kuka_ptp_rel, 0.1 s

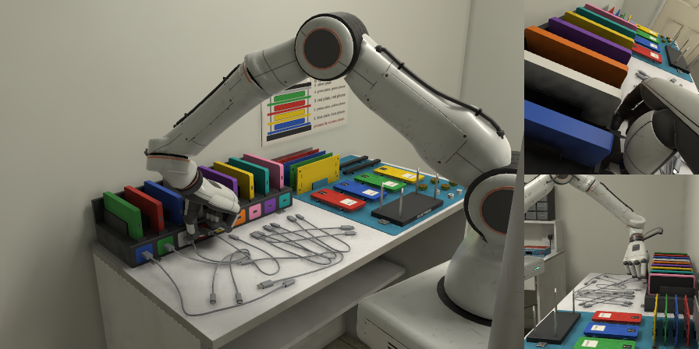R joints -31 47 82 -62 75 123, 688 204 20, 23 6 -97, 7 -100 -4, 0, tips 19 53 153, 26 83 156, 9 64 89, -15 61 79, -31 59 72. Torso joints 518. Base. Camera -316 684 572, 79 -51 -34, -55 -84 -2

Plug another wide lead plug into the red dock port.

PTP_REL {A1 -0.10, A2 -0.37, A3 0.67, A4 0.01, A5 -0.22, A6 0.37}
GRIP(0.3)
SET_thumb({thumb_x -2.2, thumb_y -6.2, thumb_z 3.9})
SET_index({index_x -1.5, index_y 5.7, index_z 4.5})
